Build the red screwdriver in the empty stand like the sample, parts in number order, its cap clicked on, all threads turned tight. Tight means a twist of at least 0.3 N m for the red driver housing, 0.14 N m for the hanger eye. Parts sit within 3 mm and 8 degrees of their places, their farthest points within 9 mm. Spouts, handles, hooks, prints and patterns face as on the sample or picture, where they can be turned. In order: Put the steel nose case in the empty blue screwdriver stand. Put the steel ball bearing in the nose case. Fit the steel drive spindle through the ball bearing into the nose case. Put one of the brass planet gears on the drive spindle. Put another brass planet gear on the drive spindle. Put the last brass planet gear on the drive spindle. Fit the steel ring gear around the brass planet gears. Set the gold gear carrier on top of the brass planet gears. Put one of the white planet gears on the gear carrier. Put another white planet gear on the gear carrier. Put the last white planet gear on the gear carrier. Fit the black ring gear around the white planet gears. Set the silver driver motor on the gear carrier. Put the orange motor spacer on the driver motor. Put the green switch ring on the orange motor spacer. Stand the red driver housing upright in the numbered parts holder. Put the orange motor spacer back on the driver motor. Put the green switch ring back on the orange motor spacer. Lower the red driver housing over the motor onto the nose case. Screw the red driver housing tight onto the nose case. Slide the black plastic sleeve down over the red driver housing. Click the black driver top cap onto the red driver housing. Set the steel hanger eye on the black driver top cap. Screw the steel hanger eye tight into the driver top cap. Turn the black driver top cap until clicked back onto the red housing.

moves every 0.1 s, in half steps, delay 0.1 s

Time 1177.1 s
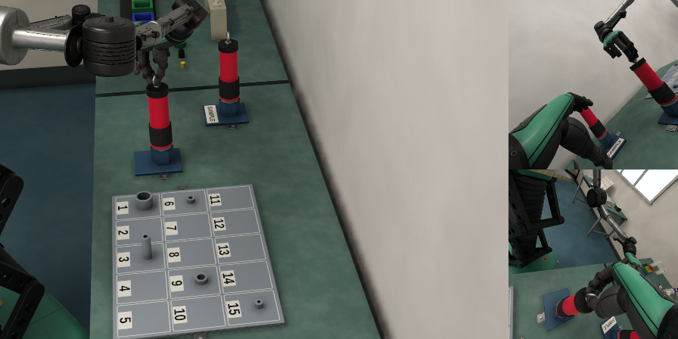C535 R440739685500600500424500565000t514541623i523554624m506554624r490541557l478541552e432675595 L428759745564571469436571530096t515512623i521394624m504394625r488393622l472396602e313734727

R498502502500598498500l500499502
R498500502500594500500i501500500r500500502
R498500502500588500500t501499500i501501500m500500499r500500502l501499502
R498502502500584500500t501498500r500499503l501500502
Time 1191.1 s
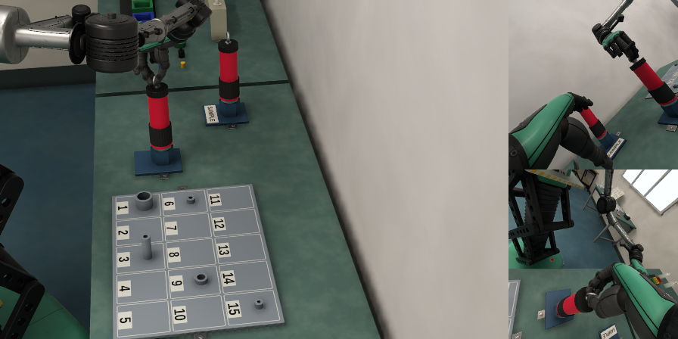C535 R441740684500600500414500550000t514544621i523555624m506554622r490540564l479539558e433675600 L428759745564571469436571530096t515512623i521394624m504394625r488393622l472396602e313734727

Rt504511496i498492498m500496499r500500497l501501498
Rt503509496l501501498
Rt503509497m500496499r500500497l500500498
Rt503507498i499493498m500497500l500500498
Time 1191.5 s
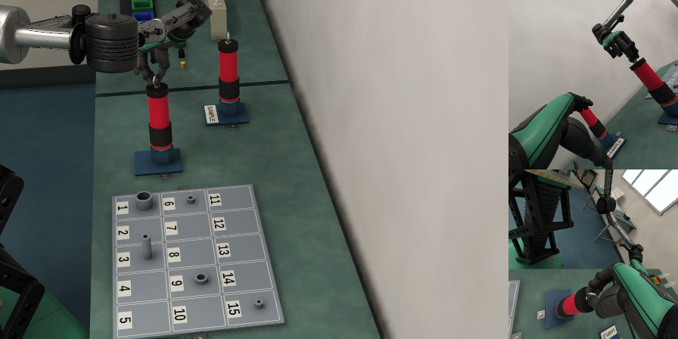C535 R441740684500600500414500550000t514543621i523555625m506554623r490540560l479540555e433675600 L428759745564571469436571530096t515512623i521394624m504394625r488393622l472396602e313734727

Rt503505499i499494498m500499500r500501497l500500498
Rt503503499i499496498l500501498
R500500498500504500500t502501500i500497499m500501501
R500500498500510500500t502499500i500498499m500502501r499501499
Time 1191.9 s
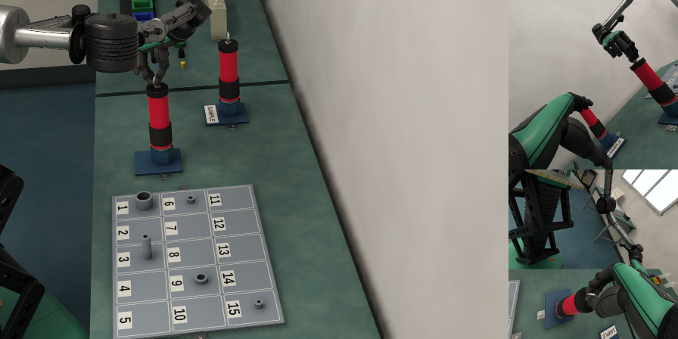C535 R440739685500600500414500550000t515542622i523555625m506554623r491541557l479541552e433675600 L428759745564571469436571530096t515512623i521394624m504394625r488393622l472396602e313734727

R500500498500520500500t502499501i500498500r499501500
R498500500500532500500t502499501i500499500r499501501l500500501
R498500500498554500500r500500502l500500502
R498502502498582498500m500499500e482486435
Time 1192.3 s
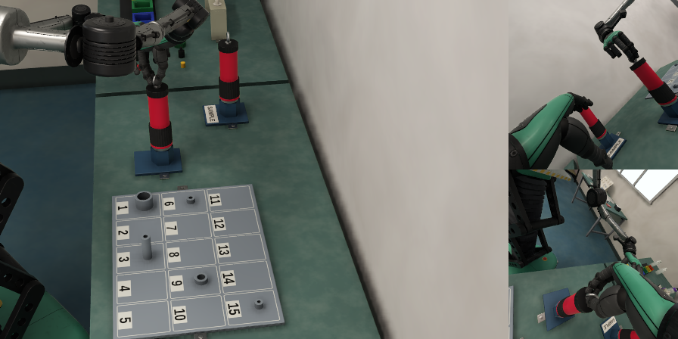C535 R440739685500600500424500565001t515539623i524554625m506556624r490542558l478541552e432675596 L428759745564571469436571530096t515512623i521394624m504394625r488393622l472396602e313734727

R498500502500598498500i500499500r500500502
R498500502500598498500t502500500r500500502l501499501
R498500502500592500500r500499502l501499502
R498500504500586500500t501499500m500499500r500499502
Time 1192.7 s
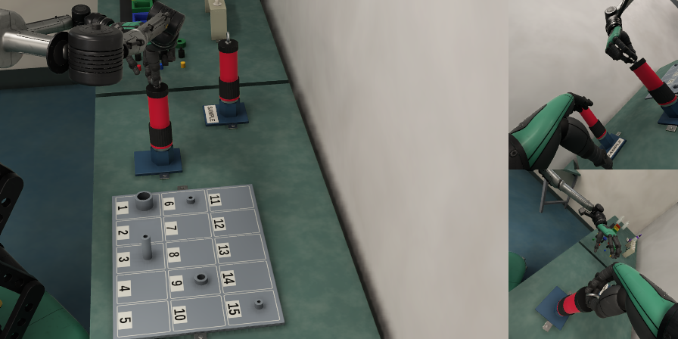C535 R440740685500600499479501598002t515539624i524554625m506557625r490542560l479540554e428673584 L428759745564571469436571530096t515512623i521394624m504394625r488393622l472396602e313734727

R498500504500582498500i499500500r500499502l500500502
R498500502500580498500i500501500r500500502
R500500502500584498500t501500500l500500502
R502500504500588498500r500500501
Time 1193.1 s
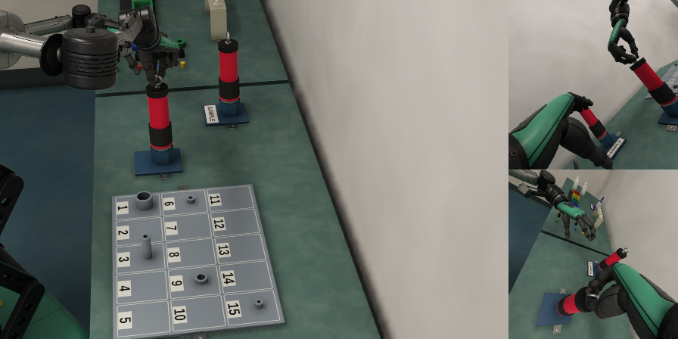C535 R440740685499600499536501593004t515537624i524554625m507557625r490541563l478540557e426672580 L428759745564571469436571530096t515512623i521394624m504394625r488393622l472396602e313734727

R502500504500596498500
R504500502498604498500r500500501e527496569
R504500502498610498500
R506498502498612496500
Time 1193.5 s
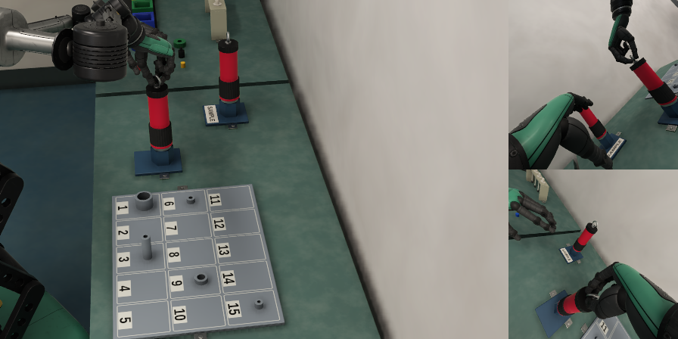C535 R441740686499600500587501550004t515537624i524555625m507557625r490541564l478540558e430673588 L428759745564571469436571530096t515512623i521394624m504394625r488393622l472396602e313734727

R504500500498612496500m500499500e520500611
R504500500496612498500
R504498500496604498500
R502498498496590498500
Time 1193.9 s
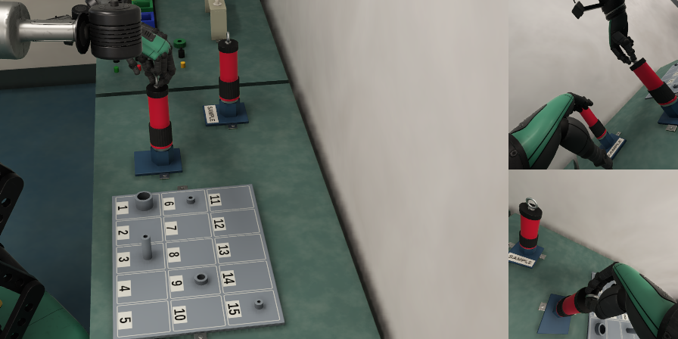C535 R441740686500600501597501474005t515536624i524555625m507557626r490541564l478540558e434673608 L428759745564571469436571530096t515512623i521394624m504394625r488393622l472396602e313734727

R502500498498566498500e498504552
R500500498498544500500e497488538
R500498500498522500500t501501500
hold
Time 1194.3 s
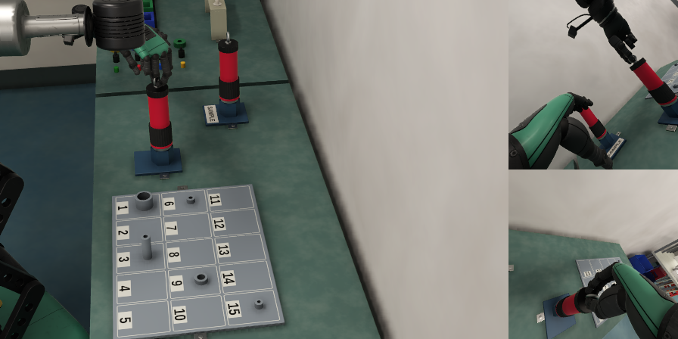C535 R442740686500600500577500437005t515536624i524555625m507557626r490541564l478540558e434674619 L428759745564571469436571530096t515512623i521394624m504394625r488393622l472396602e313734727

R500500500500502500500
hold
hold
R500498500500486500500
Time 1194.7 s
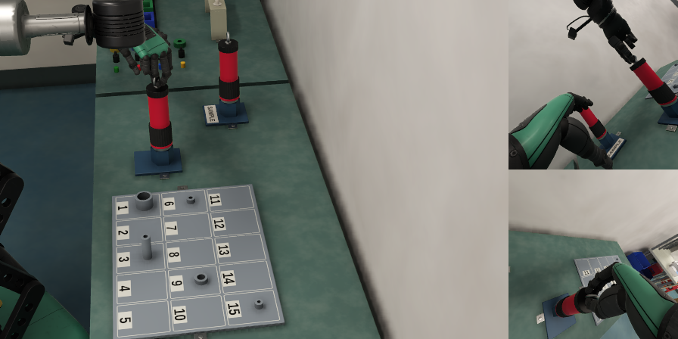C535 R442740686500600500576500435006t515535624i524555625m507557626r490541564l478540558e433674620 L428759745564571469436571530096t515512623i521394624m504394625r488393622l472396602e313734727

R500498500500472500500t500501500
R498498500500454502500t500499500m500501500e501486472
R498500500500442502500i500501500
R498498500500430500500t500496500i500505500m500504500
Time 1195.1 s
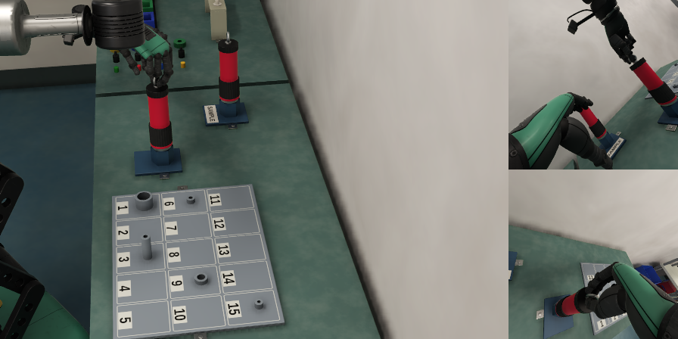C535 R442739686500600500589500455006t515535624i524555625m507557626r490541564l478540558e434673617 L428759745564571469436571530096t515512623i521394624m504394625r488393622l472396602e313734727

R496502500500422500500t500493500i500508500m500507500r500500501l500500501
R496500500502414502500t500489500i500513500m500511500e493490424
R496498500502410502500t500489500i500513500m500512500r500499501
R496498498502402502500r500499501l501499501
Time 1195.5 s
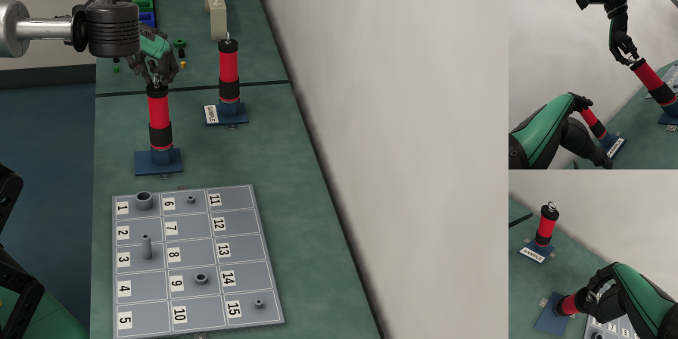C535 R441740686500600500600500510025t515526624i524566625m507567626r490541565l478540559e433670604 L428759745564571469436571530096t515512623i521394624m504394625r488393622l472396602e313734727

R496500498502396502500
R496500498502396502500
R498500496502398502500
R500500496502406502500
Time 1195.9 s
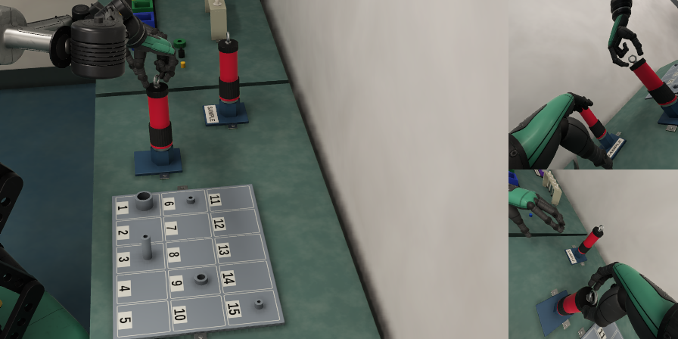C535 R440740686500600499568501573037t515521624i524572625m507573626r490540566l479539560e429671586 L428759745564571469436571530096t515512623i521394624m504394625r488393622l472396602e314733727

R500498498502416502500e489494474 Le500502500
R500498498502422502500
R502498498502424502500
R502500498502422502500
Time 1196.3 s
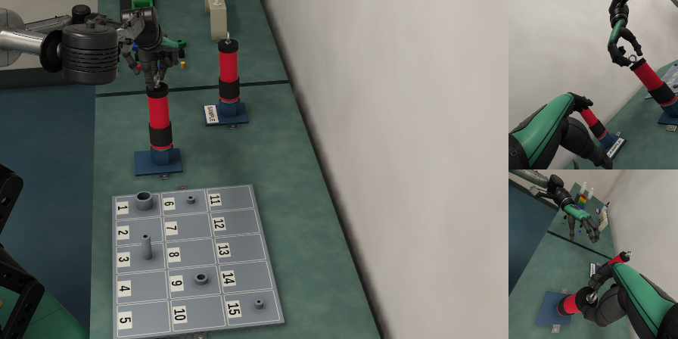C535 R440740685500600499515501599037t515521624i524572625m507573626r490540566l479539560e426670580 L428759745564571469436571530096t515512623i521394624m504394625r488393622l472396602e313734727

R502498498502420500500
R502498496502410500500e515526535
R500498496502398502500
R500500498502400502500
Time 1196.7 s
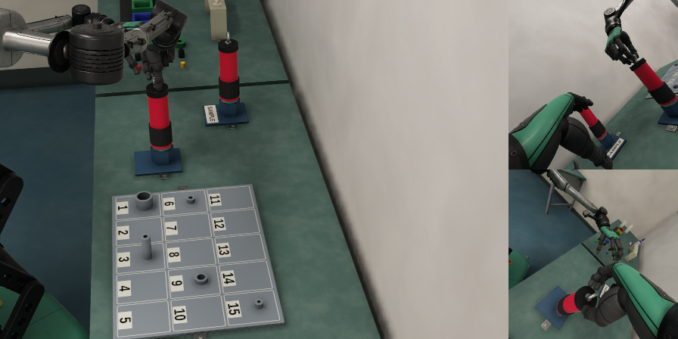C535 R440740684501600500457501590037t515521624i524572625m507573626r490540566l479539560e428673585 L428759745564571469436571530096t515512623i521394624m504394625r488393622l472396602e313734727

R502496500502412502500
R500500498500436500500
R500500498500460500500
R500498500500482500500
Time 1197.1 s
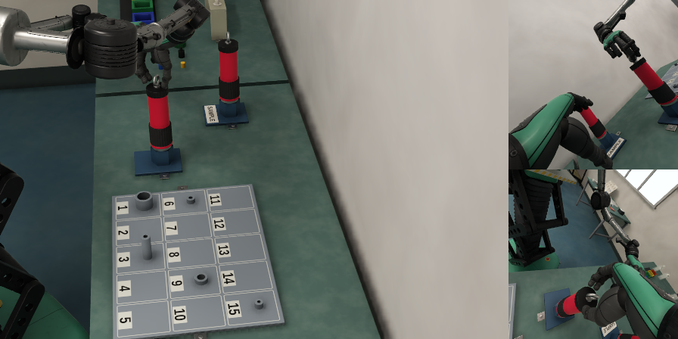C535 R441740684500600500416500555037t515521624i524572625m507573626r490540566l479539560e432677597 L428760745564571469436571530096t515512623i521394624m504394625r488393622l472396602e313734727

hold
hold
hold
Rt500506500i500496500m500494500
Rt500512500i500490500m500489500
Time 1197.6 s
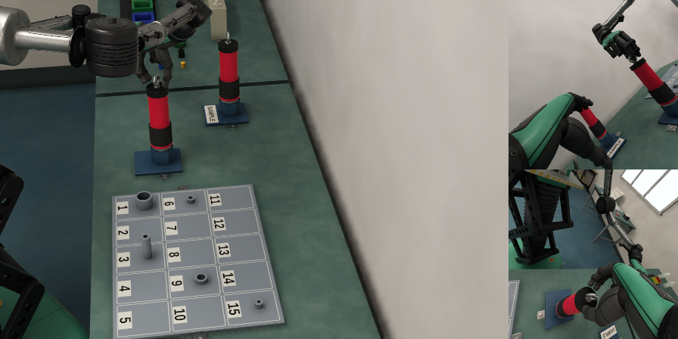C535 R441739684500600500414499551036t515521624i524572625m507573626r490540566l479539560e433677600 L428759745564571469436571530096t515512623i521394624m504394625r488393622l472396602e313734727

R500500498t500513500i500489500m500487500
Rt500510500i500489500m500494500
Rt500504500i500495500m500495500
Rt501501499i500499500m500497499
